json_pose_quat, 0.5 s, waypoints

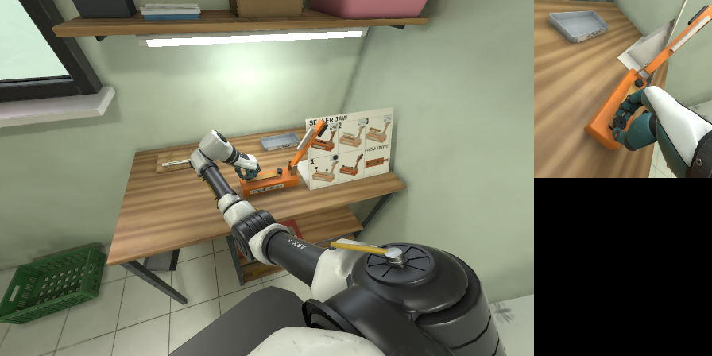R 561 -292 886, -1 1 -100, -17 -99 -1, 19, tips 16 29 124, 24 63 125, 6 63 124, -9 40 63, -21 39 57. Base. Head -34 45. Camera 78 -48 1449, 56 -39 -73, -56 -83 2
{"arm": {"position": [0.561, -0.292, 0.886], "rotation": [0.005, -0.996, 0.084, 0.004], "gripper": 0.019, "thumb": [0.016, 0.029, 0.124], "index": [0.024, 0.063, 0.125], "middle": [0.006, 0.063, 0.124], "ring": [-0.009, 0.040, 0.063], "little": [-0.021, 0.039, 0.057]}, "base": [0.000, 0.000, 0.000], "head": [-0.595, 0.787]}

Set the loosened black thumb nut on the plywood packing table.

{"arm": {"rotation": [0.003, -0.879, -0.477, 0.002], "gripper": 0.004, "thumb": [0.017, 0.047, 0.118], "index": [0.022, 0.052, 0.122], "middle": [0.006, 0.054, 0.121], "ring": [-0.009, 0.040, 0.058], "little": [-0.021, 0.039, 0.053]}, "head": [-0.592, 0.788]}
